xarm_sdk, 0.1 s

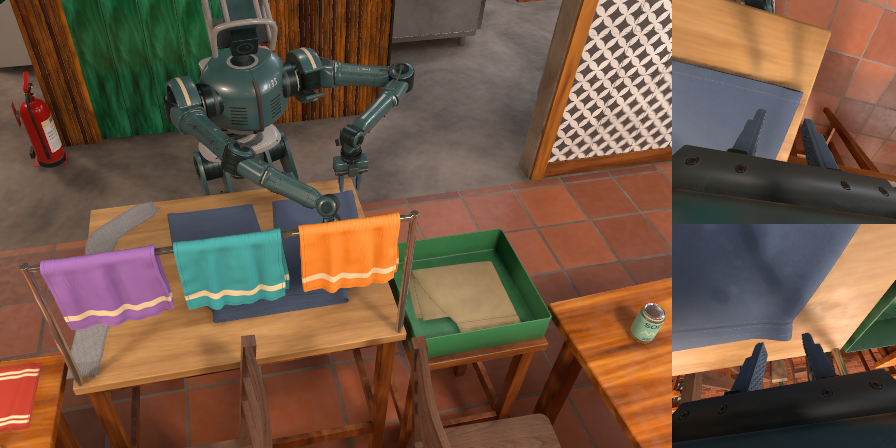R 700 5 859, 57 -10 -81, 18 98 0, 45. L 358 224 854, 1 -1 -100, 27 96 -1, 46. Base. Camera 1771 -596 2242, -63 35 -69, 47 88 1
right.set_servo_cartesian([699.9, 5.3, 858.9, -179.9, 35.5, 170.0])
right.set_gripper_position(352)
left.set_servo_cartesian([358.2, 223.8, 854.0, -179.5, 0.5, 164.6])
left.set_gripper_position(354)
base.move(0.0, 0.0, 0.0)

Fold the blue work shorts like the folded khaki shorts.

right.set_servo_cartesian([700.9, 5.2, 856.3, -179.9, 35.5, 170.0])
left.set_servo_cartesian([357.8, 224.3, 851.4, -179.5, 0.5, 164.6])
